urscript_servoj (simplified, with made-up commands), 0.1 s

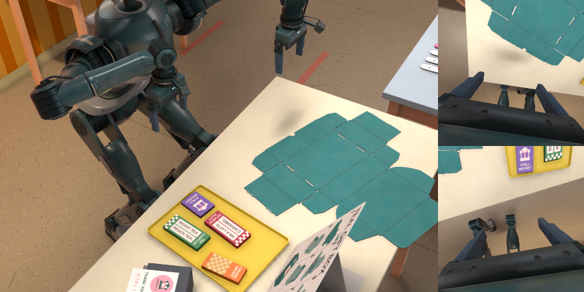R joints 124 55 -98 119 -64 98 -116, 357 -214 206, 0 0 -100, 0 -100 0, 110. L joints 120 30 -104 76 115 -98 45, 515 172 240, 0 0 -100, 0 -100 0, 110. Torso joints 244. Base. Camera 1207 -1067 1179, -46 58 -68, 80 60 -3
right: servoj([2.1606, 0.9628, -1.7167, 2.0752, -1.1124, 1.7077, -2.0226])
right: rq_move(0)
left: servoj([2.1025, 0.5241, -1.8131, 1.3281, 2.0055, -1.7147, 0.7793])
left: rq_move(0)
set_torso([0.244])
set_base([0.000, 0.000, 0.0000])

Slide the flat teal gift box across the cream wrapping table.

right: servoj([2.1620, 0.9664, -1.7158, 2.0789, -1.1120, 1.7080, -2.0220])
left: servoj([2.1047, 0.5242, -1.8125, 1.3318, 2.0060, -1.7152, 0.7828])
set_base([0.045, 0.028, 0.0282])
